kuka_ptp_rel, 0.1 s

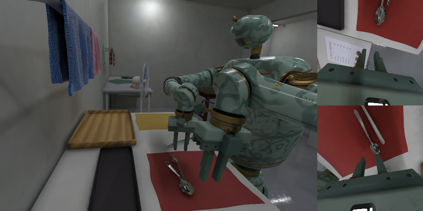R joints 89 -2 -88 87 116 -113 50, 419 85 60, 0 0 -100, 97 -25 0, 30. L joints 77 70 -58 117 124 -121 -5, 451 353 139, 13 0 -99, -99 -1 -13, 24. Torso joints 298. Base. Camera 652 645 386, -23 -94 -26, -97 22 6

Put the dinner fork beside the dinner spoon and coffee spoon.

R: PTP_REL {A1 0.63, A2 2.05, A3 -0.83, A4 3.02, A5 0.07, A6 1.00, A7 4.29}
